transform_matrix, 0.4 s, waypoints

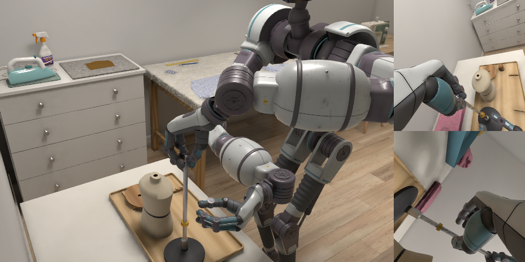R 629 352 177, 87 -49 1, 49 87 0, 32, tips 21 32 153, 30 84 155, 6 84 154. L 674 331 342, 0 0 -100, -68 73 0, 0, tips 23 -48 153, 33 -64 154, 9 -69 154. Camera 976 1015 833, -38 -79 -48, -91 42 3
right matrix: 0.009 0.495 0.869 0.629 -0.002 0.869 -0.495 0.352 -1.000 0.002 0.009 0.177; gripper: 0.032; thumb: 0.021 0.032 0.153; index: 0.030 0.084 0.155; middle: 0.006 0.084 0.154
left matrix: -0.732 -0.682 0.003 0.674 -0.682 0.732 0.000 0.331 -0.002 -0.002 -1.000 0.342; gripper: 0.000; thumb: 0.023 -0.048 0.153; index: 0.033 -0.064 0.154; middle: 0.009 -0.069 0.154

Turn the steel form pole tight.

right matrix: 0.009 0.495 0.869 0.630 -0.002 0.869 -0.495 0.352 -1.000 0.002 0.009 0.177; thumb: 0.021 0.033 0.153; middle: 0.006 0.084 0.155
left matrix: -0.998 -0.069 -0.002 0.676 -0.069 0.998 -0.007 0.333 0.002 -0.007 -1.000 0.341; thumb: 0.019 -0.056 0.150; index: 0.032 -0.061 0.153; middle: 0.009 -0.066 0.153
